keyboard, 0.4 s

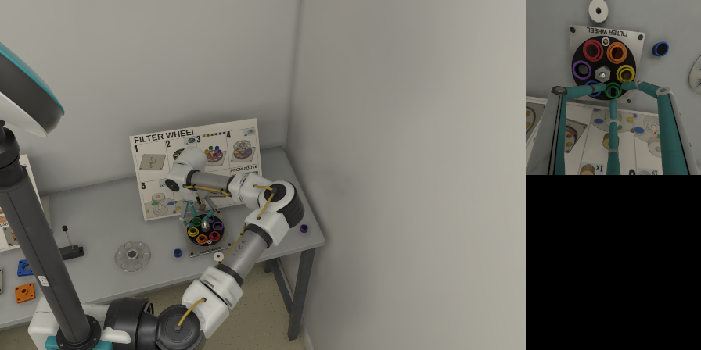R -166 1489 1053, 0 100 0, -99 0 12, 34, tips 0 -23 199, 21 12 199, -19 11 199. Base. Camera 1531, 3 76 64, 100 -4 0

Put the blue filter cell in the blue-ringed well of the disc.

> a13 r51 s25 e7 thumb 0 -1 0 index -1 1 0 middle -1 1 1
